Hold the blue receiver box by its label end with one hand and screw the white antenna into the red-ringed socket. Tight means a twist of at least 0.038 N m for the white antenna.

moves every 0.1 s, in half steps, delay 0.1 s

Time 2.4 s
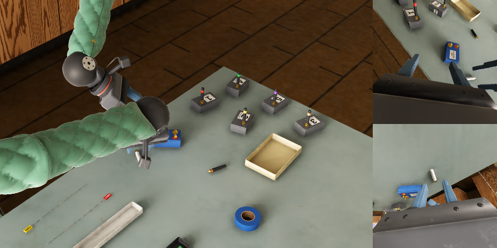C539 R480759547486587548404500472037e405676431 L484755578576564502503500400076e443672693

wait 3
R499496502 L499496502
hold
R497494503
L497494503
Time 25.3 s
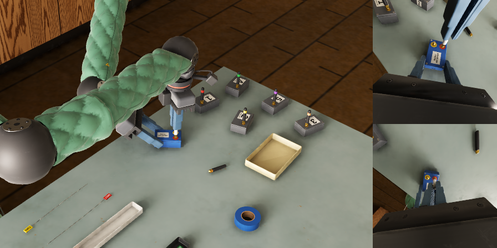C539 R504751561500600500536500407007e432682458 L495764564577564501501500400044e449679680

R499498502500606500500
R499498502498610499500e506490512
R499498502498612499500
R500498500498610499500
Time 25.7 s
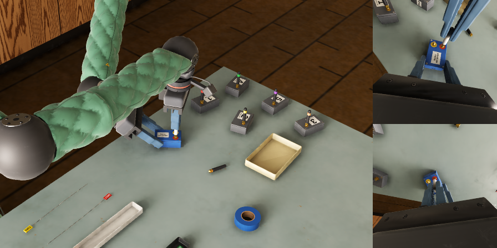C539 R504751561499600500461500408007e431678459 L494764564577564501501500400044e449679680

R498498499498610499500e506490512
R498498499498610499500
R497498500498610499500e506486515
R497498500498608499500
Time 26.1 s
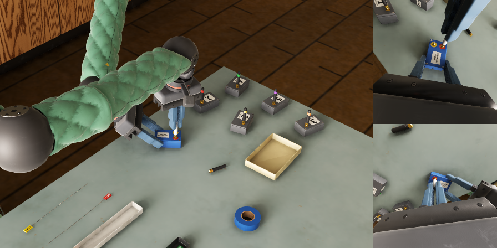C539 R504751561500600501406500466007e431675460 L494764564577564501501500400044e449679680

R497498500499608502500e506486515
R498498499499610502500
R497498500497610500500
R497496500497608500500e506484518
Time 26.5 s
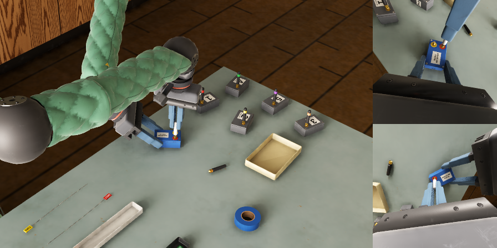C539 R504751561500600501411499545007e430670461 L494764564577564501501500400044e449679680

R497496500499610502500
R497496500500610500500
R497496500498608499500e505482519
R497496500499610502500
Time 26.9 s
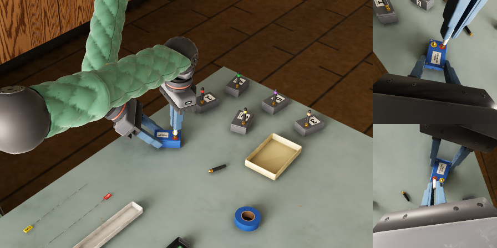C539 R504751561500600501472499596007e429665463 L494764564577564501501500400044e449679680

R499496502499608502500e507480523
R497496500499610502500
R497496500498610499500e506476525
R496498502500608500500
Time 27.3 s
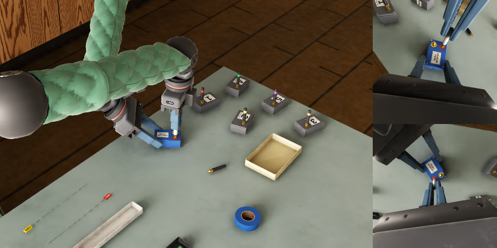C539 R504751561500600501552499586007e428658466 L494764564577564501501500400044e449679680

R496496502499608502500
R499496502499608502500e506476531
R499496502500608500500
R499496502500602500511
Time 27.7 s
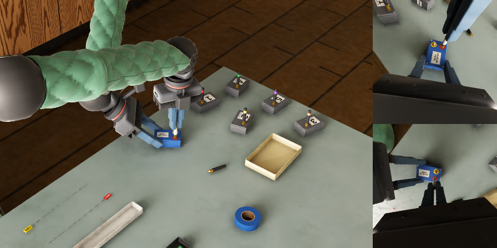C539 R504751561500600500598500522007e427651470 L494764564577564501502500400044e449679680

R497496500498564499500
hold
R497496500500504500500
hold
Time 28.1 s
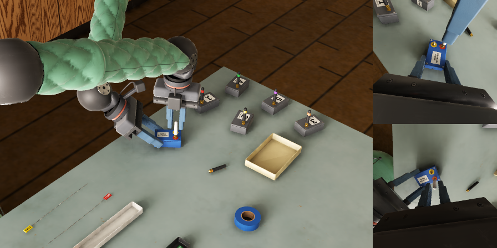C539 R504751561501600500599499483018e426649471 L494764564577564501502500400044e449679680

hold
R497498503500456500500
R497498503500412500500e518538494
R499498502500394500500
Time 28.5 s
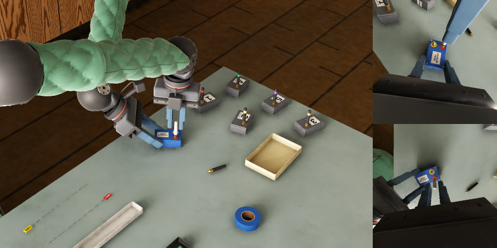C539 R503751561500600500600500505018e427652470 L494764565577564501502500400044e449679680

R499496502498394499500
R497498503498392499500
R499496502500394500500e515542491
R499496502500394500500
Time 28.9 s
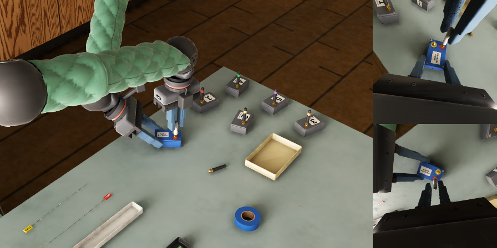C539 R504751561500600500567500574018e428659466 L494764564577564501502500400044e449679680

R499496502500394500500e514536496
R497498503500394500500
R497496503500392500500
R497498500500396500500e513536497
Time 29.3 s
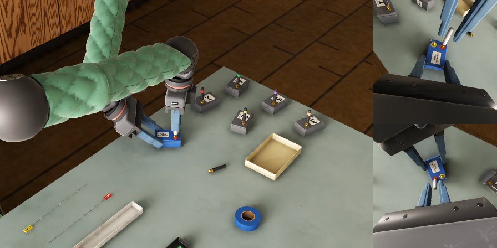C539 R504751561500600500493500600018e429665463 L494764564577564501502500400044e449679680

R497498500500394500500
R497496503500396500500e512528502
R497498503500396500500
R499496502501394498500
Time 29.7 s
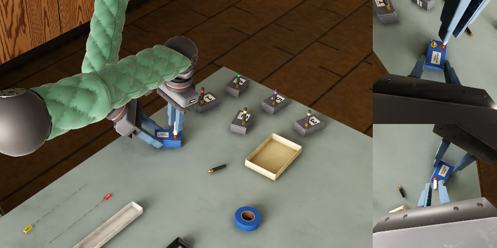C539 R504751561500600500425500566018e430670462 L494764564577564501502500400044e449679680

R497498500500394500500e510530500
R499498502500396500500
R497496503500396500500
R497496500500394500500e510526503 Le502502494
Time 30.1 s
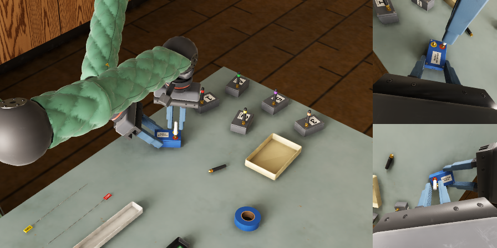C539 R504751561500600500400500493018e431675460 L494764564577564501502500400044e449680680

R499498502500394500500
R497496503500394500500
R497498503500394500500e512526507
R499498502500394500500
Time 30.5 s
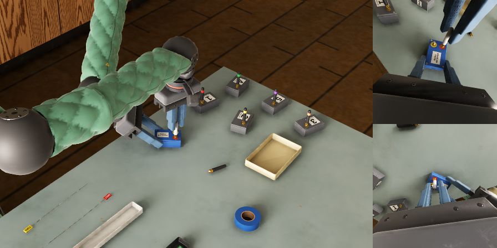C539 R503751561500600500435500424018e431678459 L494764564577564501502500400044e448678679

R499496502500392500500e509522505
R497496500500394500500
R499496502500394500500e509522505
R499498502500396500500
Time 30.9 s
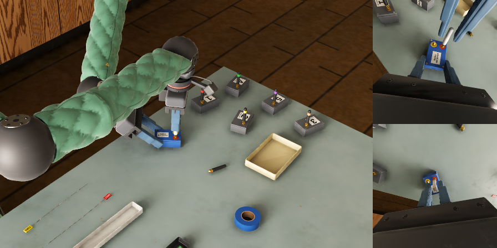C539 R504751561500600500508500400018e431682458 L494764564577564501502500400044e448678679

R499498502498400499500
R496498502498438499500
Re507506508
R499496502500498500500
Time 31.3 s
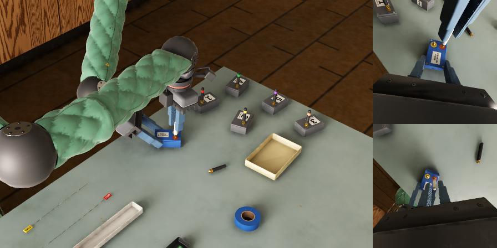C539 R503752561500600500561500421018e432683458 L494764564577564501502500400044e448678679

hold
R499496502500500500482
hold
hold
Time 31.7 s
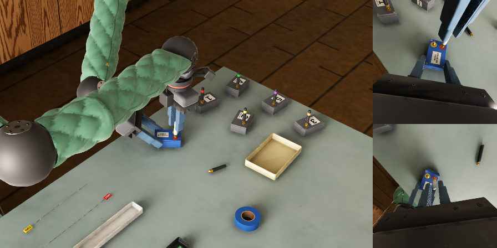C539 R504751561500600500562500421008e432683458 L494764564577564501502500400044e448678679

hold
R499498502500508500500
R499498502500544500500
R499498502500584500500e507496511
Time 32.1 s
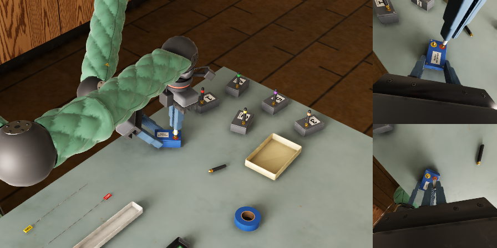C539 R504751561500600500557500418007e432683458 L494764564577564501502500400044e448679679

R499498502500602500500
R499498502500606500500
R497498500498604499500e506490512
R497498500498604499500
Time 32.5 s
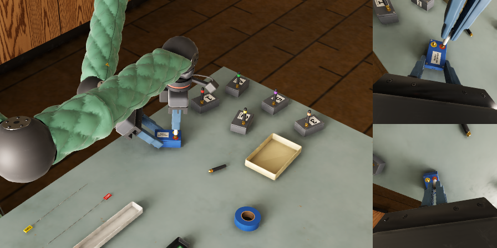C539 R504751561499600500486500401007e431680459 L494764564577564501501500400044e448678679

R497498500500608500500
R500498500500606500500e506492512
R500498500500608500500
R499498502498608499500
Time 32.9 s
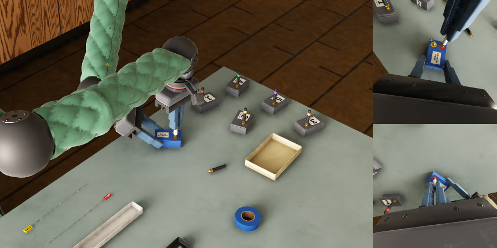C539 R504751561499600501419500441007e431676459 L494764564577564501501500400044e448679679

R497496500497604500500e506486515
R497496500499606502500
R497498500498608499500
R497496500498608499500e506484515
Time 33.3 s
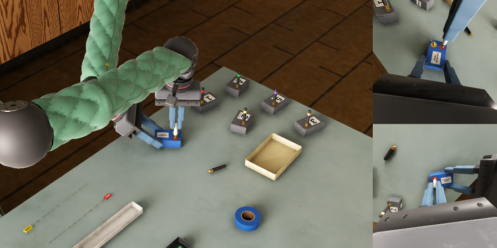C539 R504751561500600501401499516007e430673460 L494764564577564501501500400044e448678679

R497496500499606502500
R499498502499604502500e506484518
R497496500498606499500
R497496500498604499500
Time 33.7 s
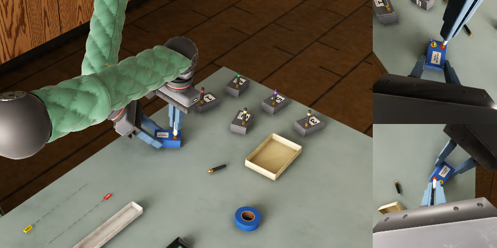C539 R504751561500600501443499582007e429667462 L494764564577564501501500400044e448678679

R497496500499604502500e506482521
R499496502499606502500
R499496502497608500500
R497496500500608500500e506484521
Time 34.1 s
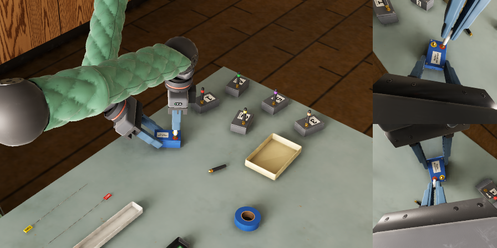C539 R504751561500600500517500598007e429662464 L494764564577564501501500400044e448678679

R497496500500604500500
R497496500500604500500
R497496503499606502500e506476528
R497496503499608502500
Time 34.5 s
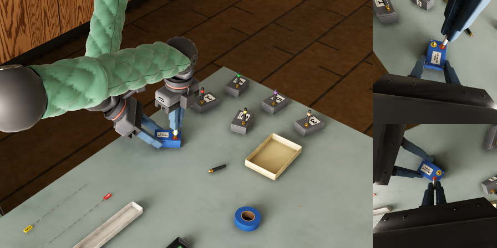C539 R504751561500600501582499557007e428656467 L494764564577564501501500400044e448678679

R497496503497604500500
R497496500498598499500
R497496500500562500500
hold
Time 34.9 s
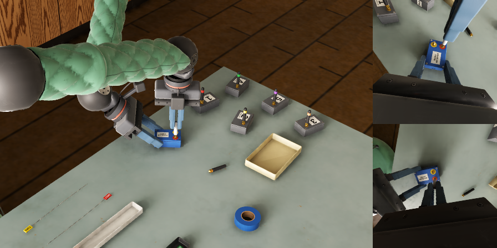C539 R504751561500600500599500488007e427650471 L494764564577564501501500400044e449679679

hold
hold
R499496502498500499511
hold
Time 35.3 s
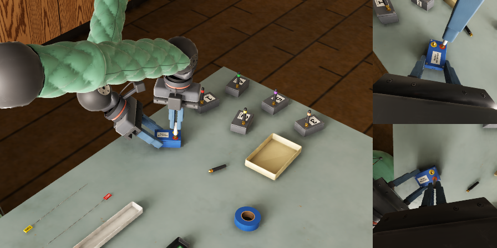C539 R504751561500600500599500484007e427650471 L494764564577564501502500400044e449678679

hold
hold
R499498502500476500500
R497498503500432500500e514530496
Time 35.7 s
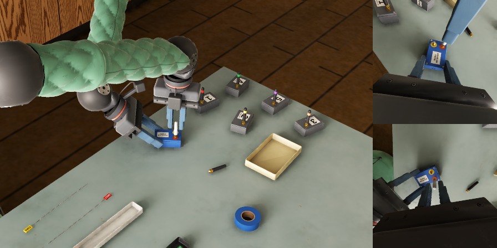C539 R504751561500600500599500490018e427650471 L494764564577564501502500400044e449679679

R497498500500400500500
R497496500500394500500
R497496503500392500500
R499496502500390500500e515540494
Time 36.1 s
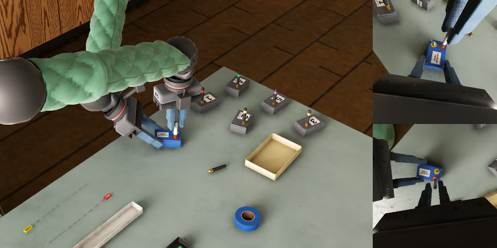C539 R504751561500600500578500563018e428658466 L494764564577564501502500400044e449678679

R497498503500390500500
R497496503498390499500
R499498502500390500500e514538496
R497498500500390500500
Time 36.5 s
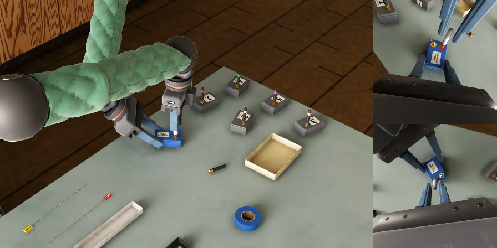C539 R504751561500600500508500600018e429663464 L494764564577564501502500400044e448679679

R497498500500388500500
R497496503500392500500e511532499
R499496502501390498500
R497498503500392500500e511530499
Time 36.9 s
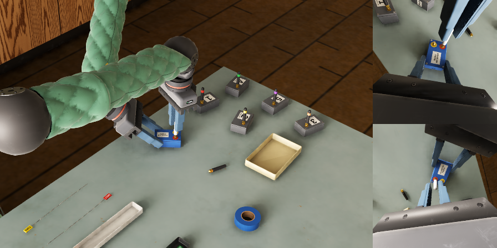C539 R504751561500600500432500573018e430669461 L494764564577564501502500400044e448679679

R499498502500392500500
R499496502500392500500
R497498500500390500500e510530500
R497496503500392500500
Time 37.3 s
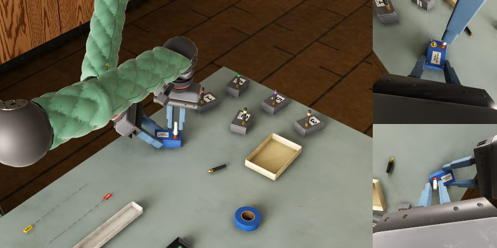C539 R504751561500600500400500502018e430674460 L494764564577564501502500400044e449678679

R497496503500388500500e512526507
R499498502500390500500
R499496502500390500500e509526502
R497498500500390500500
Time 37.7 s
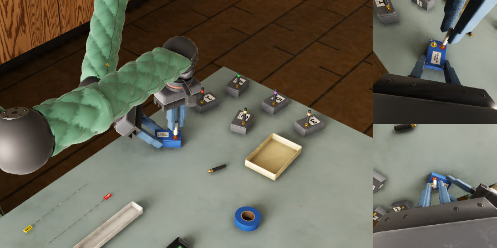C539 R504751561500600500431500428018e431678459 L494764564577564501502500400044e448679679

R497496503500390500500e511524506
R499498502500390500500
R499496502500390500500e509522505
R497498500500390500500
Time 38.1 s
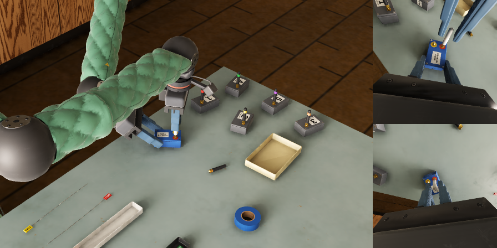C539 R504751561499600500507500400018e431681458 L494764564577564501502500400044e449679679

R497496503500392500500e507520503
R497498503500390500500
R499496502498416499500
R497498500498460499500
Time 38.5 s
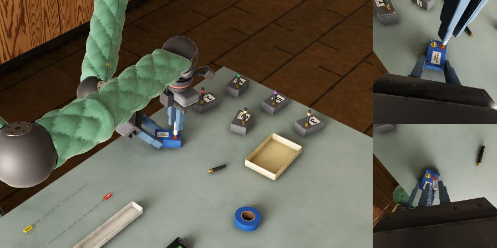C539 R504752561500600500573500431018e432685458 L494764564577564501502500400044e449678679

hold
hold
R499496502500500500500
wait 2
R499498502500500500482
hold
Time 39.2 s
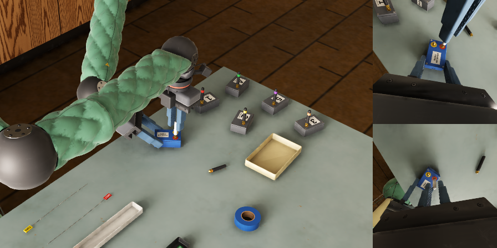C539 R504751561500600500576500435018e432685458 L494764564577564501502500400044e449678679

hold
R499496502
R499496502500526500500e507500511
R499496502500570500500
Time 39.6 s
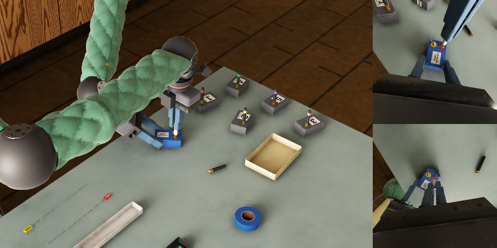C539 R504751561500600500575500433007e432684458 L494764564577564501502500400044e449679679

R499496502500600500500e505494509
R499496502500610500500
R499496502498612499500
R499496502498610499500e506490512
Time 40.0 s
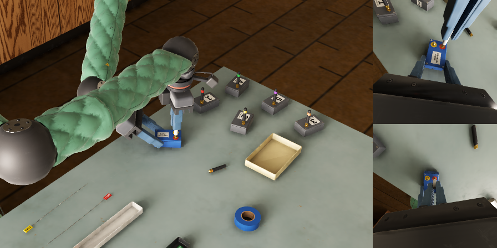C539 R504751561499600500512500401007e432682458 L495764564577564501501500400044e449678679

R497496500500612500500
R498496499500610500500e506490512
R498496499498612499500
R499496502498610499500
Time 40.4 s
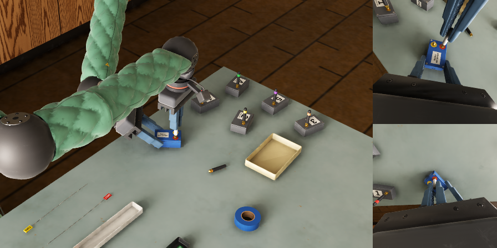C539 R504751561499600501434500425007e431678459 L494764564577564501501500400044e449678679

R499496502498610499500e507488516
R498496499499610502500
R497496500500612500500e506486515
R497496500498614499500
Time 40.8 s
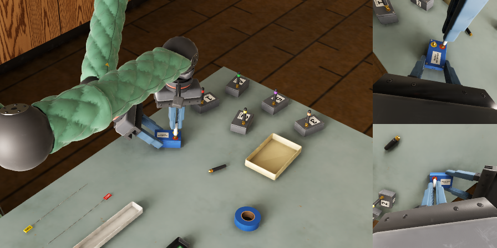C539 R504752561499600501400499498007e430674460 L494764564577564501501500400044e448678679

R497496500497610500500
R497496500499612502500e508486519
R497496500499612502500
R497496500497612500500
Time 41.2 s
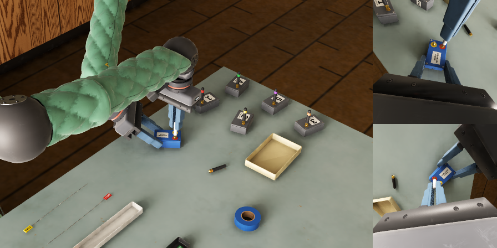C539 R504752561500600501431499572007e430669461 L494764564577564501501500400044e448678679

R497496500498612499500e505480519
R497496500500610500500
R497496500499612502500
R497496500499612502500e507480523
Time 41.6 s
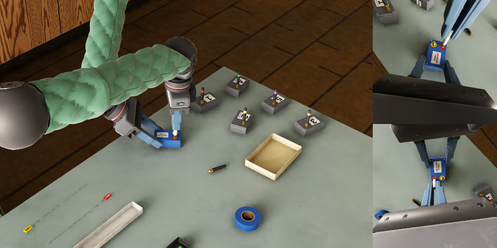C539 R504752561500600501507499600007e429664463 L494764564577564501501500400044e448679679

R497496503499612502500
R497496503500612500500
R497496500500612500500e506476525
R497496500500612500500
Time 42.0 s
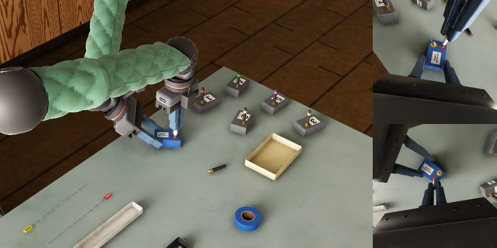C539 R504752561500600501578499562007e428657467 L494764564577564501501500400044e448679679

R499496502499588502500
R499496502497540500500
R497496500498512499500
R497496500500502500500
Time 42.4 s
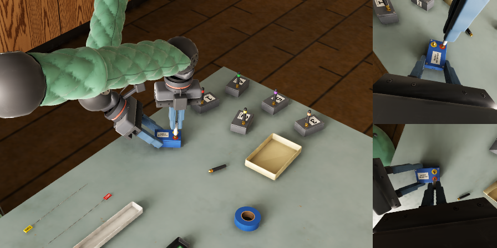C539 R504752561500600500599500517007e427653469 L494764564577564501501500400044e449678679

hold
hold
R497496503500528500500
R497496503500556500500
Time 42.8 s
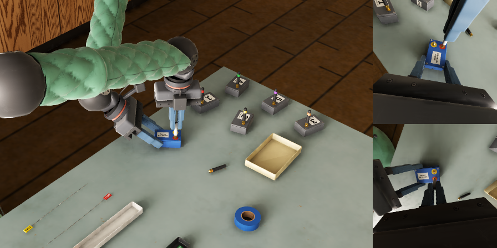C539 R504752561500600500599500514007e427653469 L494764564577564501501500400044e449678679

R497496503500568500500
R497496500498564499500e506486525
R497496500498540499500
R499496502500514500500
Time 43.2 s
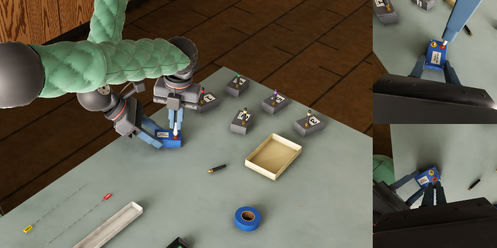C539 R504752561500600500595500468007e426648472 L494764564577564501501500400044e448679679

hold
hold
R497496500500500500511
hold
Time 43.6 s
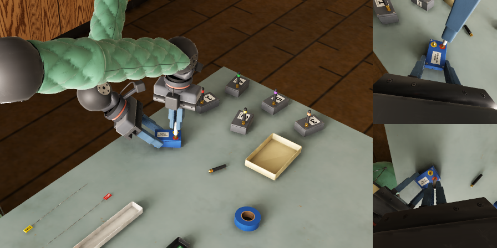C539 R504752561500600500594500466007e426648472 L494764564577564501502500400044e448679679

hold
hold
R499496502498494499500
R499496502498464499500
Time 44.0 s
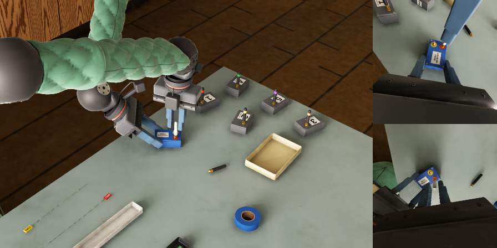C539 R504751561500600500594500466018e426648472 L494764564577564501502500400044e449679679

R497496503500430500500
R499498502500412500500
R499498502500410500500e516538493
R497496503500412500500
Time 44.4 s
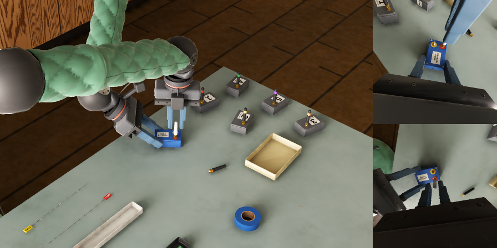C539 R504751561500600500599500517018e427654468 L494764564577564501502500400044e449679679

R497498503500410500500
R497498500500412500500
R497498500500418500500e513532497
R499496502500448500500
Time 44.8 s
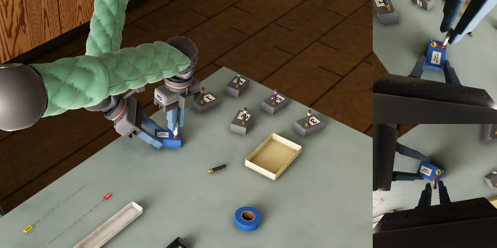C539 R504752561500600500567500574018e428660465 L494764564577564501502500400044e449679679

hold
R497496503
hold
R497498500498500499482
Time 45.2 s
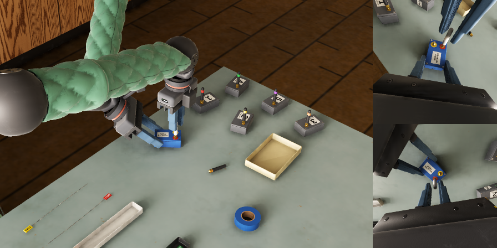C539 R504751561500600500555500584018e428660465 L494764564577564501502500400044e448679679

hold
R497496503500500500500
hold
R499496502500508500500
